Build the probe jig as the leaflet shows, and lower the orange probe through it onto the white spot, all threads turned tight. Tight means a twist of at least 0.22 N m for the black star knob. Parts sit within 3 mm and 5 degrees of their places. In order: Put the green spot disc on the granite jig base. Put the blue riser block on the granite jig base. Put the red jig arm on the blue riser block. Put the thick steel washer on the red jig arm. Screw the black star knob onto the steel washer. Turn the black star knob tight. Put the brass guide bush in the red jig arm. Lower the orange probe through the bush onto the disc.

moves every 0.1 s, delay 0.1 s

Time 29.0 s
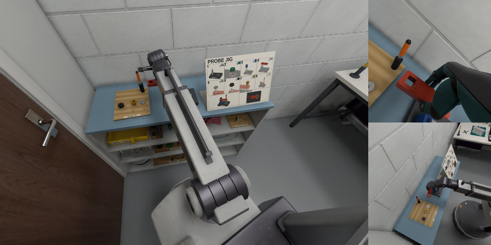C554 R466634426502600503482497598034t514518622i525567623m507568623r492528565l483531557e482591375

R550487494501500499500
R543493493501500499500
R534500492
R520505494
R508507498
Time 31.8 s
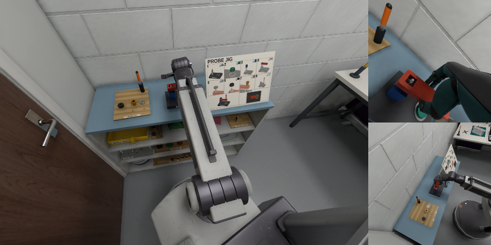C554 R492640423508600506483495598034t516518622i525567623m507567623r492528564l483531556e502597369

hold
hold
hold
R500499501
R500497501
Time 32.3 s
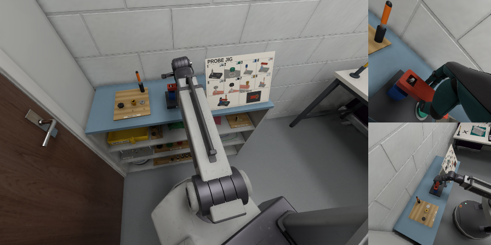C554 R492640423508600504483497599034t515518622i525567623m507568623r492528564l483531556e502597370

R500495501
R500495501
hold
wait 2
R499499499
R499498498501499500500
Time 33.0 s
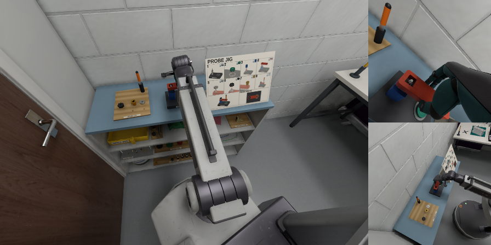C554 R492639423508600505483497599034t516518622i525567623m507567623r492528564l483531556e502595370

R499497498502499500500
R499497499502499499500
R500500500
R500502501
R501503502
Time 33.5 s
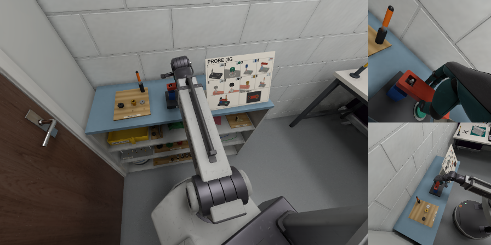C554 R492638422509599507482494598034t516518622i525567623m507567623r492528564l483531556e502596368

R501503503499500500500
R501503503497500501500
R500504502497500501500
hold
R500500501499500500500
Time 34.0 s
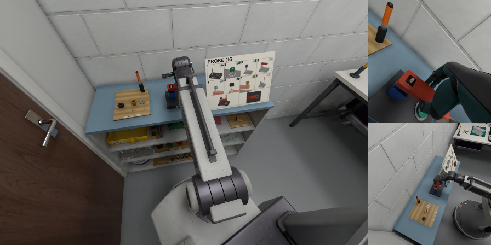C554 R492640423508600504482497598034t516518622i525567623m507567623r492528564l483531556e502597370

hold
hold
R500503500499501501500
R500506500498501501500
R500508501498501501500
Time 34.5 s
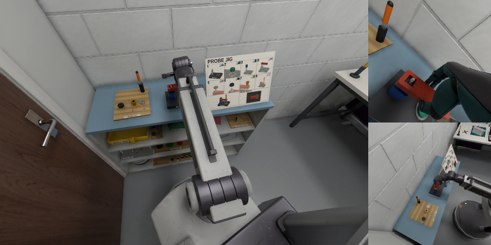C554 R492642422507600502483499598034t516518622i525567623m507567623r492528564l483531556e502598371

R500507501499500502500
R500504501
hold
R500500500
hold
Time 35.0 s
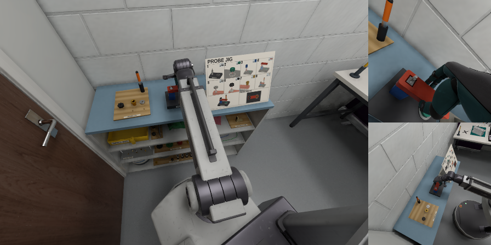C554 R492644422505600501483500599034t516518622i525567623m507567623r492528564l483531556e503599372

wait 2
R500501501t501518496i498491498m499491497r500500499
Rt501500500i500499500m500499500r500500501l500500501
Rt500499500i500501500m500501500r499500500l500500499
Rr500500499l500500499
Rt500500499i500501500m500501500r500500499l501500500
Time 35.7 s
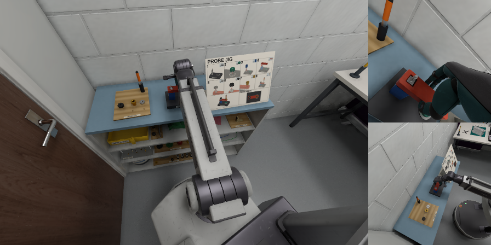C554 R492645423505600501483500599038t516516622i525569623m507569624r491528564l482531556e503600372

Ri500501500m500501500r500500501l500500501
Rt500496500i500506500m500505500l500500502
R500498500t500495500i500510500m500510499r500500503l501499506
R500494501t500494500i499511500m500511499r500502509l501499508
R500488501t499498500l500500506
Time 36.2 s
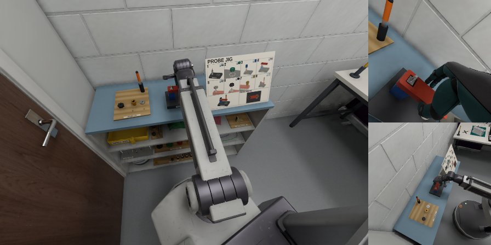C554 R492644422505600501483500599050t516512622i525577623m507577623r492528567l482531559e503598372

R500482501t499501500r500501504l500501504
R500483501t500503500r500501503l500501502
R499488501r500501504l500502506
Rl500501506
R500498501
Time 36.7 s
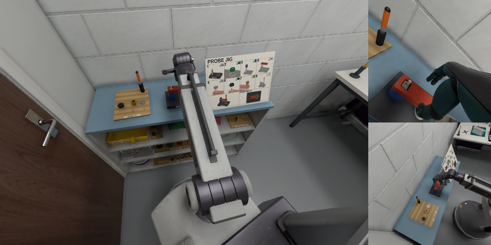C554 R492636423505600501483500599054t515513622i524582623m507582623r492531576l482532567e503593372

hold
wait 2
Rt500499501i500502500m499498500
Rt500493501i498508499m498487496
Rt500485501i495515497m498468485
Rt500481500i494518496m500465477
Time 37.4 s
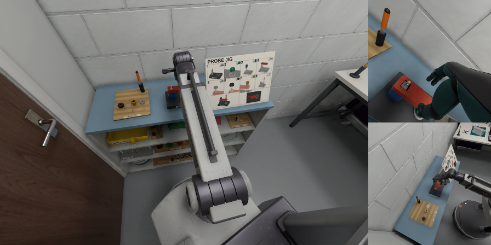C554 R492636423505600501483500599055t515511622i523585623m506578622r492531578l482532570e503593372

Rt500484499i494514496m502471471
Ri496507498m502486483
Rm500494492
Rm500497494
Rt500501500
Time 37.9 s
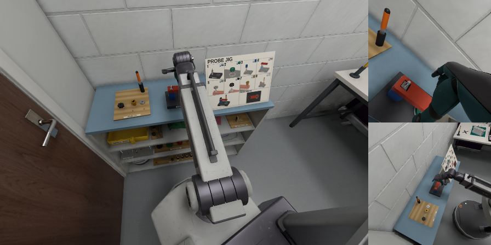C554 R492636423505600501483500599065t515491622i516603619m506539592r492531578l482532570e503593372

R496499500t500505500i500496501
R491496499t500508500i500493502
R480499497499499500500t500510500i500491503
R467505495499497500500t500510499i500492502
R458513494500493501500t500510494i500492500
